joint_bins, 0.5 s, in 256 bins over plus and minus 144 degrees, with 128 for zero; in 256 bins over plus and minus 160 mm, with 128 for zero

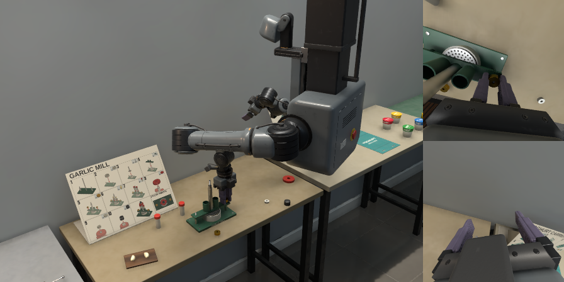R joints 20 48 -28 134 22 -100 3, 514 -337 1140, 71 -40 -58, -3 -84 54, 94. L joints 86 21 -113 107 -67 -10 -16, 386 78 887, -1 0 -100, -18 -98 0, 24. Torso joints 477. Base. Camera -520 1369 1919, 54 -72 -43, -81 -58 -4

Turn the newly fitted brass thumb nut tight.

128 128 128 128 128 128 128 255 134 125 121 129 135 131 77 0 129 128 128 128
